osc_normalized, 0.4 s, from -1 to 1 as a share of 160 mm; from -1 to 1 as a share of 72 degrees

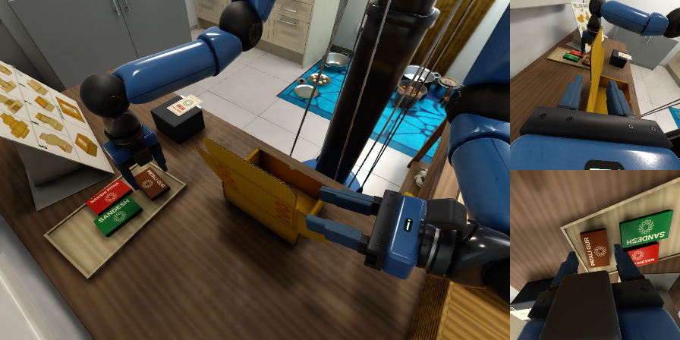R 597 -293 833, 0 0 -100, 99 -12 0, 68. L 528 104 992, 9 -96 -28, -99 -11 5, 44. Base. Camera 736 127 1308, -51 -36 -78, -60 80 2

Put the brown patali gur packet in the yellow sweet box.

[0.000, 0.000, 0.000, 0.000, 0.000, 0.000, -0.44, 0.089, -0.046, 0.055, -0.064, 0.121, 0.069, 0.05, 0.000, 0.000, 0.000]
